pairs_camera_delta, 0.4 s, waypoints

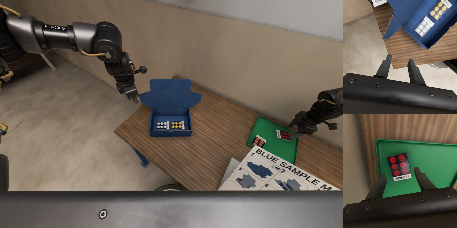R 685 100 723, 0 59 81, -32 76 -56, 67. L -181 -80 619, 0 44 90, 43 81 -39, 39. Base. Head 0 54. Camera 710, 0 -59 -81

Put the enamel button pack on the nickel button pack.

R: position x=-1 y=+28 z=+39 rotation rx=+0.2 ry=-0.1 rz=-0.5 | L: position x=-1 y=+0 z=+0 | base forward=+0 left=+0 turn_left=+0.0 | head pan=-0.1 tilt=+0.0
